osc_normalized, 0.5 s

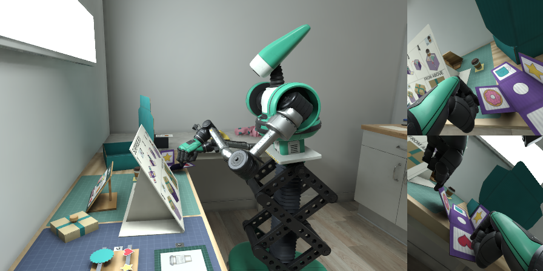R 491 -188 9, 58 13 -81, 79 19 59, 0, tips 21 44 80, 17 50 125, 6 44 74, -10 40 66, -22 38 59. L 488 -29 52, 19 -4 -98, -86 -49 -15, 0, tips 21 -44 81, 17 -48 125, 6 -44 74, -10 -40 66, -22 -38 60. Base. Camera 469 1225 454, -6 -98 -20, -100 6 2

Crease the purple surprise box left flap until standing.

[0.000, 0.000, 0.000, 0.000, 0.000, 0.000, 1.00, 0.000, 0.000, 0.000, 0.003, -0.003, -0.005, 0.000, 0.000, 0.000, 0.000, 0.000, 0.000, 0.000, 0.000, 0.000, 0.098, -0.171, 0.145, -0.175, 0.105, -0.021, 1.00, 0.000, 0.000, 0.000, 0.000, 0.000, 0.000, 0.000, 0.000, 0.000, 0.000, 0.000, 0.000, 0.000, 0.000, 0.000, 0.000, 0.000, 0.000]
